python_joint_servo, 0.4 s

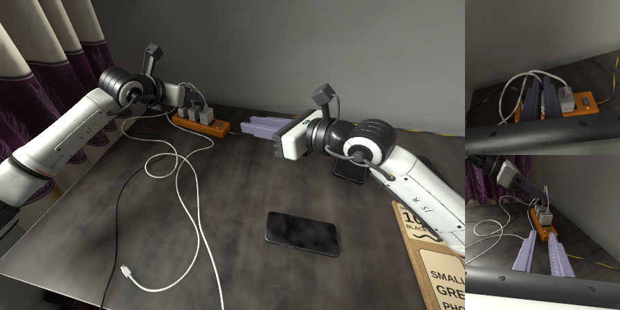R joints 44 33 -45 108 -128 44 4, 584 -1 122, 61 72 -34, 76 -65 0, 24. L joints 56 33 -44 85 -138 51 17, 736 179 110, 82 -30 -49, -34 -94 0, 6. Torso joints 212. Base. Head 5 44. Camera 152 7 435, 72 6 -69, 9 -100 0
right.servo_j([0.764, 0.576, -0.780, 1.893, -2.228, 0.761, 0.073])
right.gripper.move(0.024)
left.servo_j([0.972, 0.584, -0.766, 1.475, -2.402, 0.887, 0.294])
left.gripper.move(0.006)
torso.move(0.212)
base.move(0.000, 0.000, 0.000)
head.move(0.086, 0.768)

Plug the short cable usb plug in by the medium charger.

left.servo_j([0.926, 0.593, -0.735, 1.472, -2.366, 0.826, 0.311])
left.gripper.move(0.000)
base.move(0.000, 0.000, -0.001)
head.move(0.087, 0.766)
